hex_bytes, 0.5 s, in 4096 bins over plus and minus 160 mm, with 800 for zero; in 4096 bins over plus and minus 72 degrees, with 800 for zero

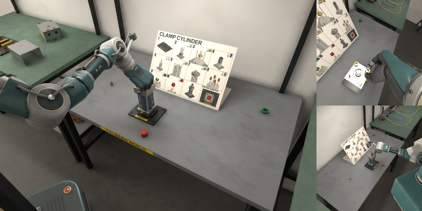R -87 578 759, -3 92 38, 88 21 -43, 2, tips 14 33 124, 17 57 126, 6 44 64, -10 41 57, -21 40 52. Base. Camera 771, -4 67 74, 100 6 0

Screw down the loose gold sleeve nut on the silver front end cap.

7F77F28057028A7AE7FFF80D8087FE80080080080080D7F47F48097FA7F581C7E8800800800
